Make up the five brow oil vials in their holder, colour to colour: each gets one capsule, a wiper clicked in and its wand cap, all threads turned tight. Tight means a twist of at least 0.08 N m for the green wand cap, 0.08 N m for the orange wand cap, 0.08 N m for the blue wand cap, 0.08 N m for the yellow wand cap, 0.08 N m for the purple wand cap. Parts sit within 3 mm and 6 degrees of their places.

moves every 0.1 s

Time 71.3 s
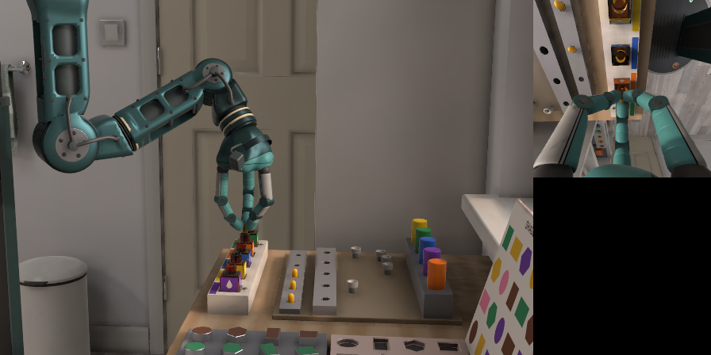C511 R491583582499600500420500560005t500490652i509505652m489506652e421546566

R500505500
R500505500
R500504500
hold
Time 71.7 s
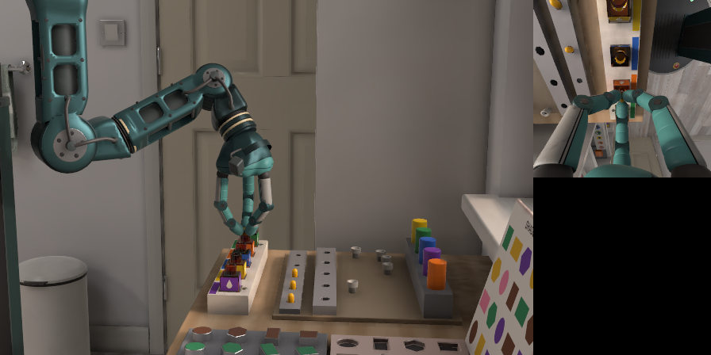C511 R491585582500600500420500560005t500490652i509505652m489506652e420546565

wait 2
Rt500501499i498499499m502498499
Rt500499500i499500500m501500500
Ri501500500m499501500
Rt500498500i501501500m498501500
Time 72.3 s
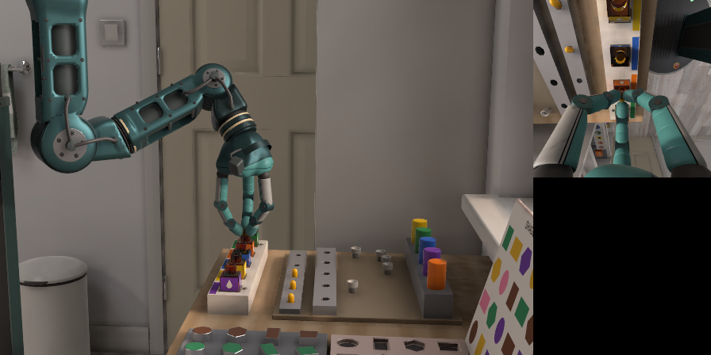C511 R491585582500600500420500560007t500488652i509505653m488507652e420546565

Rt500498500i502501500m498501500
Rt500497500i503502500m497501500
Rt500495500i506503500m496502500
Rm498501500
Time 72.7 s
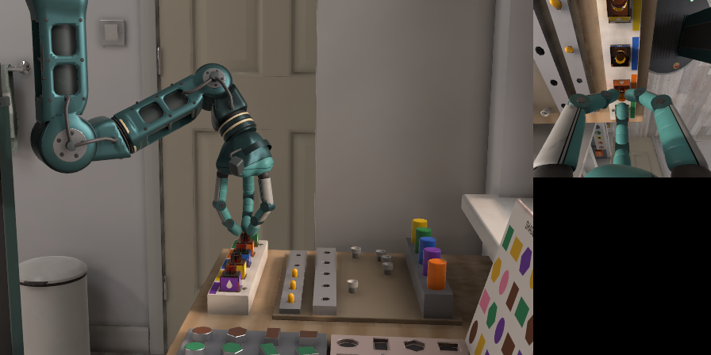C511 R491585582500600500420500560012t500486652i512507653m486508652e420546565

Rt500497500
hold
hold
R500499500
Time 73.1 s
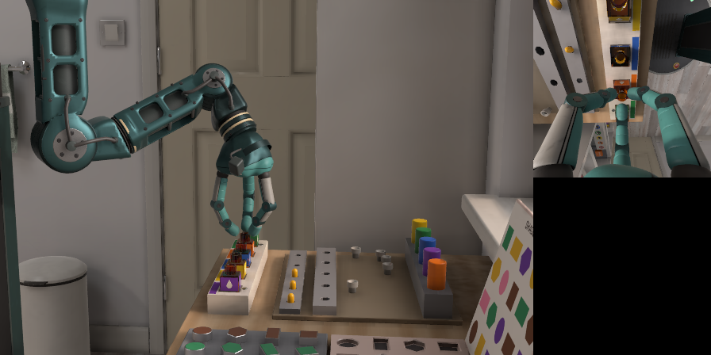C511 R491585582500600500420500560019t500482652i516509653m485509652e420546565

hold
hold
R501495499
R503487498500501499500
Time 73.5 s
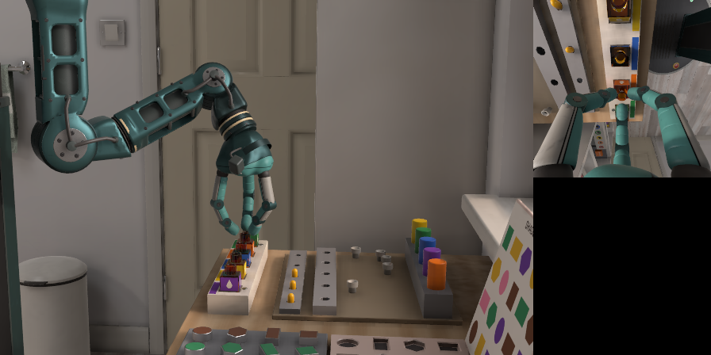C511 R491584582500600500420500560019t500482652i516509653m485509652e421546565

R509487492500504499500
R520495481500507500500
R528504474500509501500
R531509471500509500500
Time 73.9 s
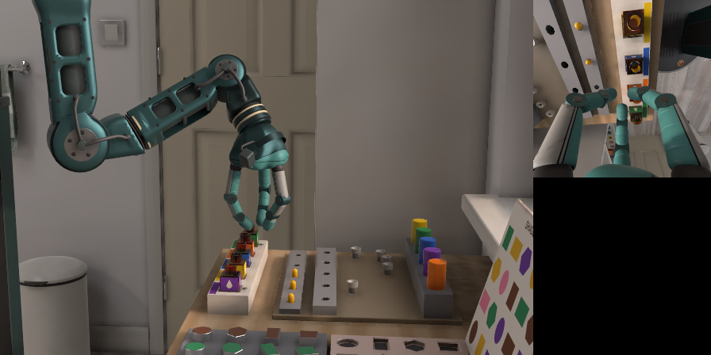C511 R499581575500600500426500567019t500482652i516509653m485509652e427546568

R530511472500508500500
R527513474500507500500
R521515481499505499500
R512515489
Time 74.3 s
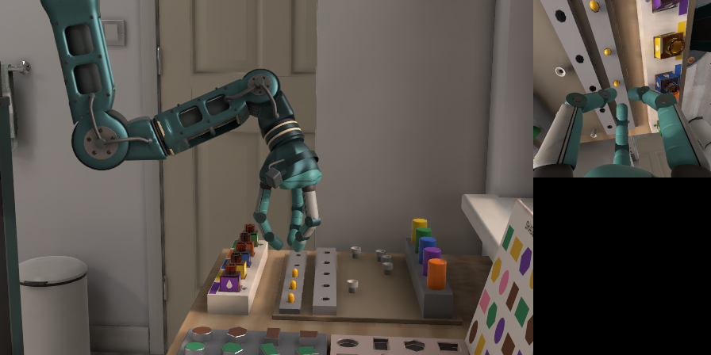C511 R510587564499600500433499575019t500482652i516509653m485509652e435545569

R504512496
R501506499
hold
hold
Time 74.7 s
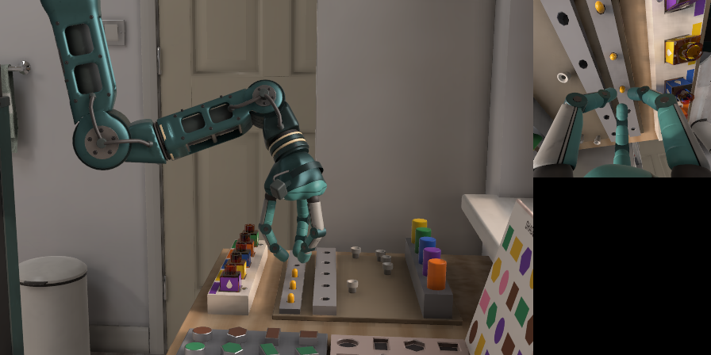C511 R512590563500600500434500575019t500482652i516509653m485509652e436545568

hold
hold
R500506500
R500513500
R499515500501501500500
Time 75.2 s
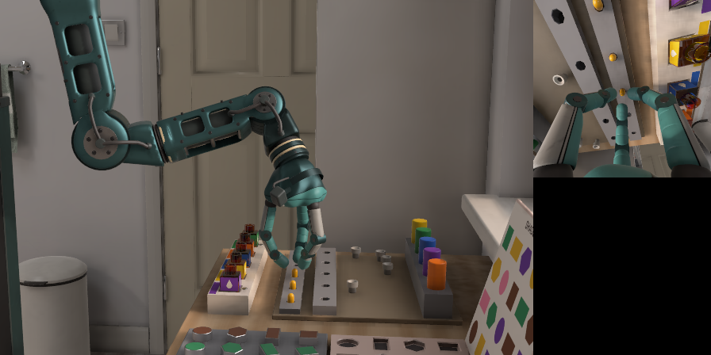C511 R512594563500600500434500575019t500482652i516509653m485509652e435545568

R499513500
R500508500500500500500
hold
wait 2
Rt500505500i495497500m504498500
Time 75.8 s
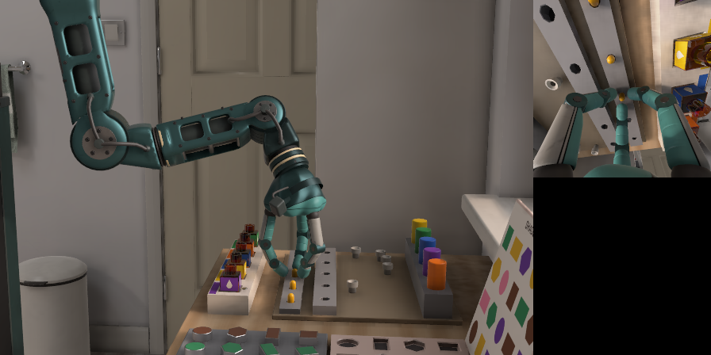C511 R512596563500600500434500575019t500482652i516509653m485509652e435545568

hold
Rt500505500i495497500m504498500
Rt500505500i495497499m504498500
Rt500505500i495497499m504498500
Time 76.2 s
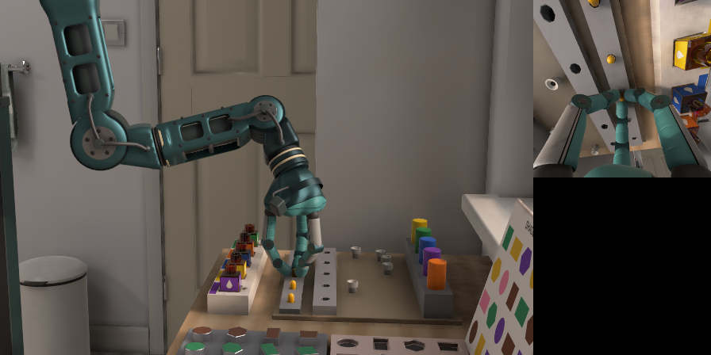C511 R512596563500600500434500575008t500488652i510506653m489507652e435545568

Rt500505500i495497500m504498500
Rt500502498i497498498m503498498
Rt500503498i495497497m505497497
hold
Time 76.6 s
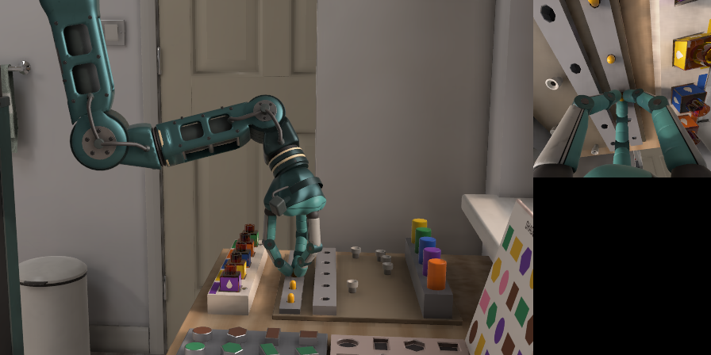C511 R512596563500600500434500575005t500489653i509505653m490506653e435545568

Ri496498497m504498497
hold
hold
R499491500
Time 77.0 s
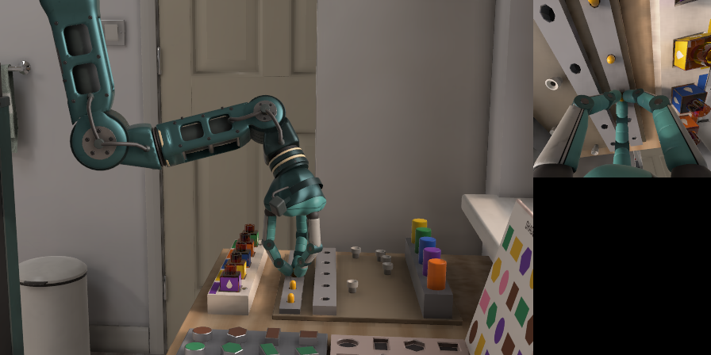C511 R512596563500600500434500575005t500489653i509505652m490506652e435545568

R496481501
R484474504500501500500
R470471506
R461472508
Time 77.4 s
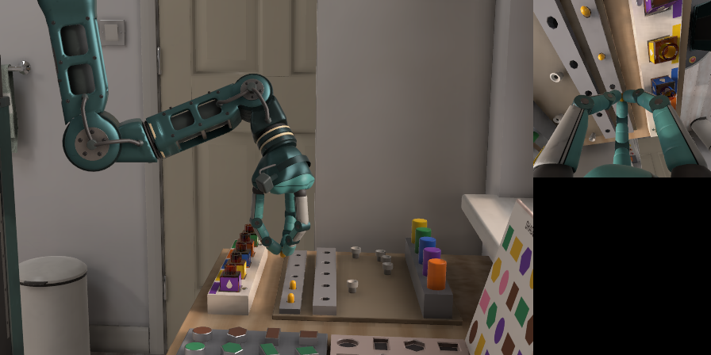C511 R505586564500600500435500576005t500489653i509505652m490506652e430546568

R458477508
R466489507500501501500
R478500505
R490503502
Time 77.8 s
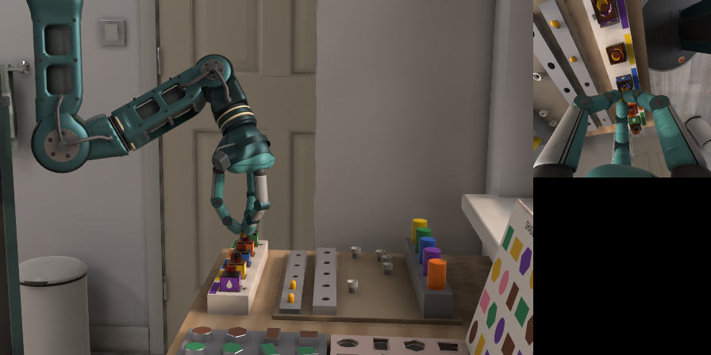C511 R490580567501600500435500576005t500489653i509505652m490506652e419546566

hold
hold
hold
hold
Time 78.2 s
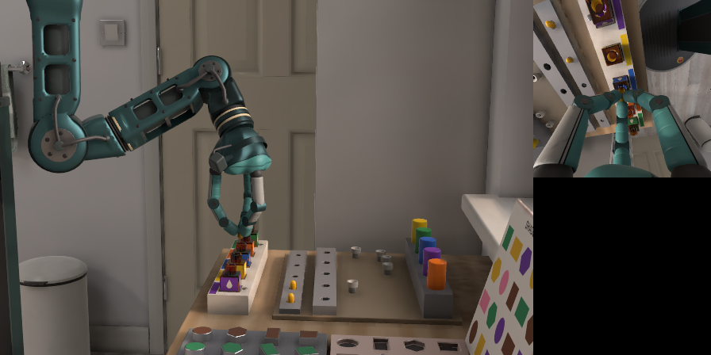C511 R490581568500600500435500576005t500489653i509505652m490506652e418546565

R500502500
R500504500
R500505500
R501505500
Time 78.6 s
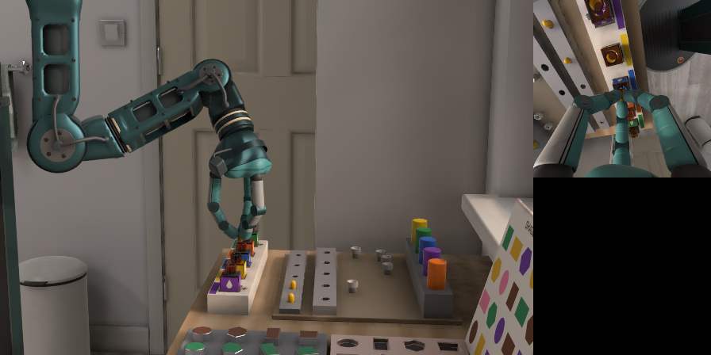C511 R490583568500600500435500576005t500489653i509505652m490506652e418546565

R500506500
R500506500
hold
hold
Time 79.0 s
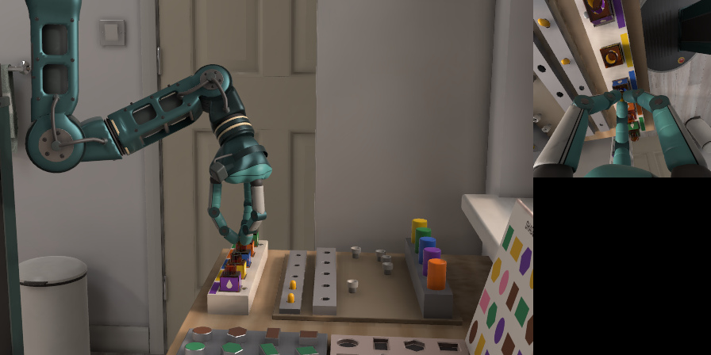C511 R490584568500600500435500576005t500489653i509505652m490506652e417546565

Rt500503498m503498499
hold
Ri497499499m502499499
Rt500501500i499500500m501499500
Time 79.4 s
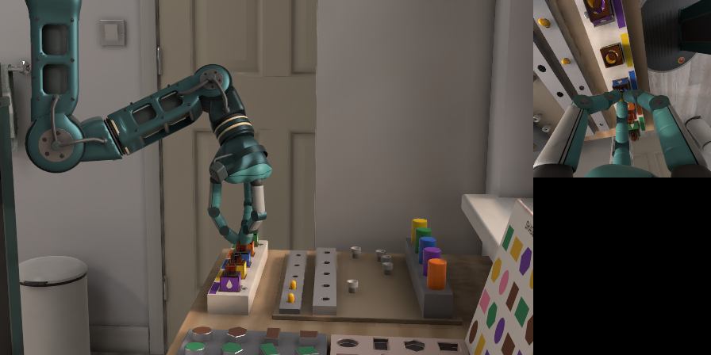C511 R490584568500600500435500576006t500490652i509505652m489506652e417546565

Rt500499501i501500500m500500499
Rt500498501i501501500m499501500
Rt500498500i502501500m498501500
Rt500497500i502501500m498501500
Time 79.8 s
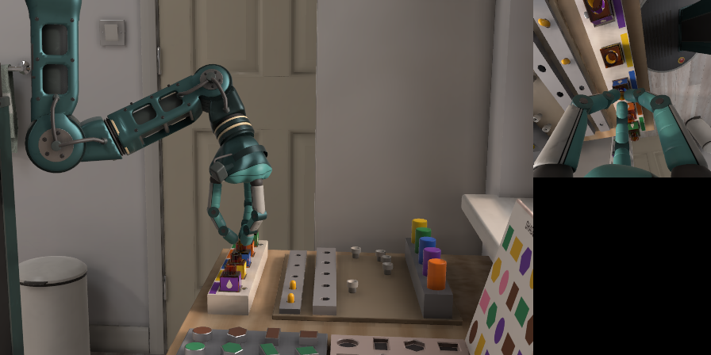C511 R490584568500600500435500576010t500487653i511506653m488507652e417546565

Rt500494500i505503500m495503500
Rt500495500m497502500
hold
hold
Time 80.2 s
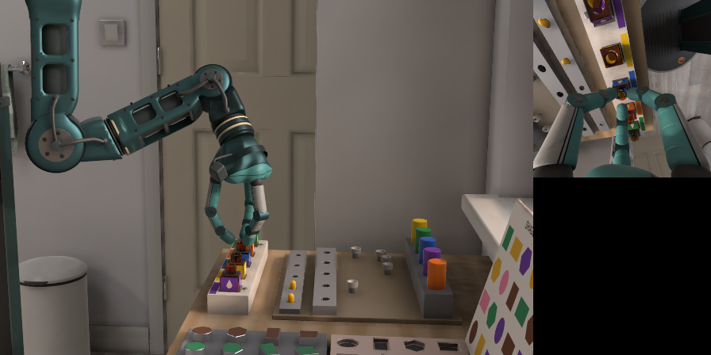C511 R490584568500600500435500576019t500482653i515509653m485509652e417546565

hold
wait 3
R500498499
R501491498
R505486496500501500500
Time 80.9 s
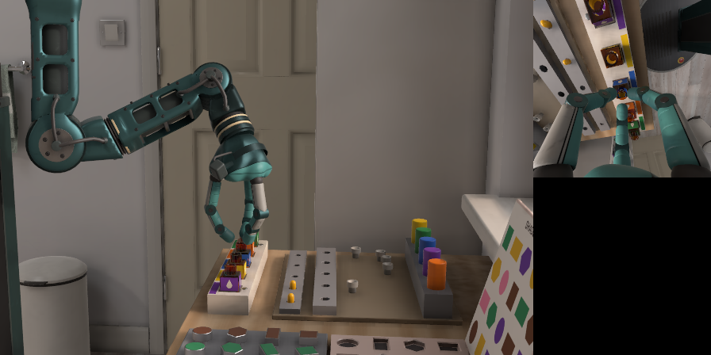C511 R490584567500600500435500576019t500482653i516509653m485509652e418546565

R515490487500504500500
R525499477500507500500
R530506472500507500500
R531510471500506500500
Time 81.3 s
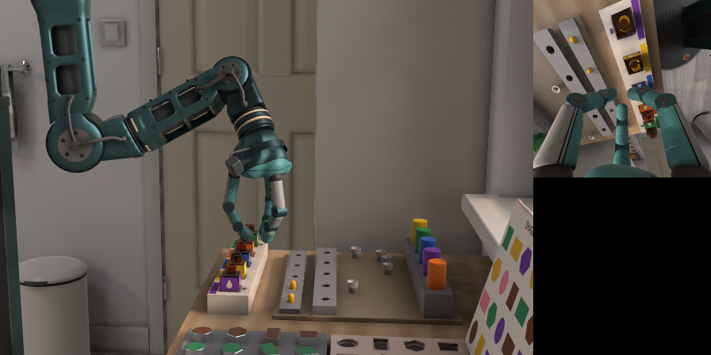C511 R499581559500600501442499581019t500482653i516509653m485509652e427546567

R529513472499505500500
R525514476499504499500
R516515485499503499500
R508515493
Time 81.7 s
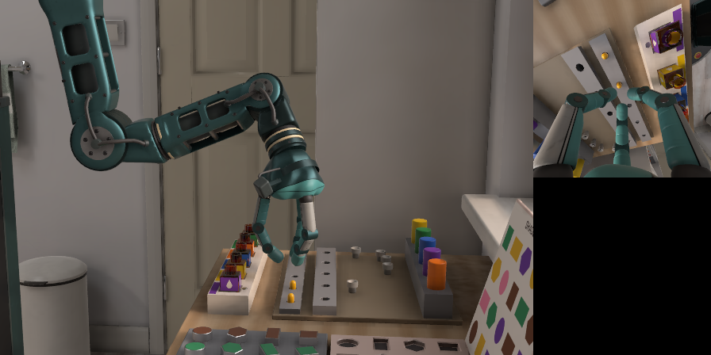C511 R510588549500600500447500585019t500482653i516509653m485509652e436545566

R503509498
hold
hold
hold
hold
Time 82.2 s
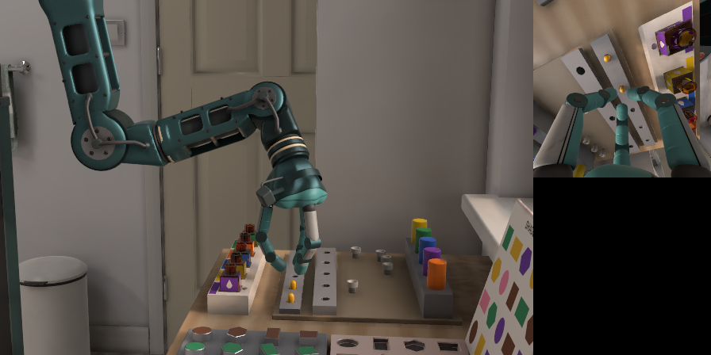C511 R510590548500600500447500585019t500482653i516509653m485509652e436545566

R500507500
R499514500
R499516500
R500513500501500500500
